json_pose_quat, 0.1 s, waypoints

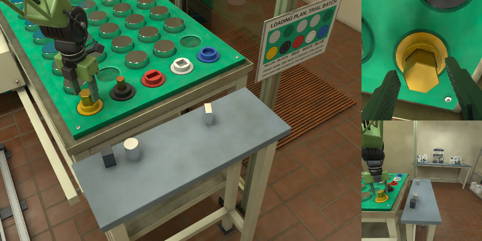R 742 200 78, 0 0 -100, 9 -100 0, 58. Base. Camera 265 -464 755, 57 39 -72, 54 -84 -4
{"arm": {"position": [0.742, 0.200, 0.078], "rotation": [0.001, -0.999, -0.047, 0.002], "gripper": 0.058}, "base": [0.000, 0.000, 0.000]}

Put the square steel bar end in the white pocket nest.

{"arm": {"position": [0.735, 0.192, 0.100]}}
